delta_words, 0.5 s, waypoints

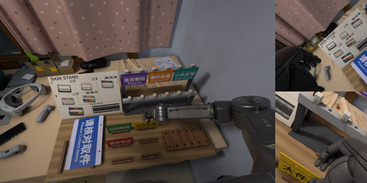R 54 671 347, -19 97 -16, -13 14 98, 19, tips 13 24 104, 20 55 105, 5 56 105, -8 34 55, -18 33 50. L -411 240 81, 0 100 0, 14 0 -99, 81, tips 13 10 103, 18 -89 104, 3 -90 105, -11 -90 102, -24 -88 86. Base. Head -8 50. Camera 822, 0 77 64, 100 0 0

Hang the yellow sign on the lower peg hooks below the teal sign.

R left 1 down 22 away 1 tipaway 0 open 1t500500500i500500500m500500500r500500500l500500500 L right 0 tipaway 0
